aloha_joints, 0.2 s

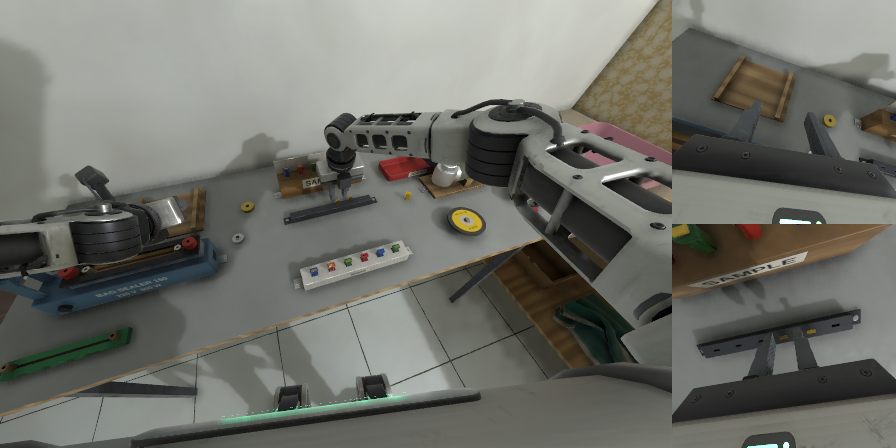R joints 82 9 -106 53 88 -65 -145, 579 -62 58, 14 2 -99, 20 -98 1, 26. L joints 96 68 -127 127 12 -69 -72, 474 329 154, 77 27 -57, 33 -94 0, 60. Torso joints 431. Base. Head -6 52. Camera 115 -8 516, 61 -6 -79, -10 -99 0
[1.675, 1.180, -2.211, 2.214, 0.205, -1.210, -1.261, 0.55, 1.423, 0.150, -1.843, 0.930, 1.536, -1.132, -2.522, 0.24, 0.431, 0.000, 0.000, 0.000, -0.104, 0.908]

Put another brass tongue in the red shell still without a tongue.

[1.675, 1.180, -2.211, 2.214, 0.205, -1.210, -1.261, 0.55, 1.401, 0.139, -1.844, 0.908, 1.527, -1.116, -2.529, 0.24, 0.431, 0.000, 0.000, 0.000, -0.104, 0.908]
